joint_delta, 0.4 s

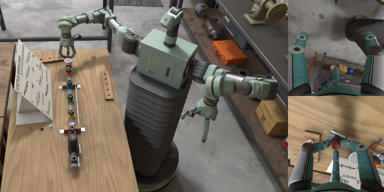R joints 99 128 -93 111 -133 117 89, 94 -634 979, 0 0 -100, 83 56 0, 29, tips 0 -22 146, 19 11 146, -20 12 146. L joints 142 59 -114 110 -103 126 -85, 380 326 1215, 0 0 -100, 0 -100 0, 142, tips 0 82 147, 71 -41 147, -71 -41 147. Torso joints 400. Base. Camera 1261 363 2154, -67 -25 -70, -46 88 13

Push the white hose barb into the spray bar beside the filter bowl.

R429478573388535503372496t500503500i497498500m503498499 L500499500499500500500500 B500500500
